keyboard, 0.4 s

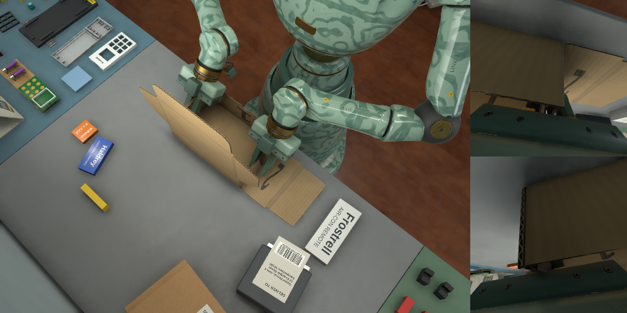R -114 904 526, -40 79 -46, 76 0 -65, 9. L 66 915 389, -32 87 -37, 76 0 -65, 24. Base. Camera 935, 1 91 41, 100 -1 0

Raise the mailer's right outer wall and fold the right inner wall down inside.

R> r1 x9 L> r27
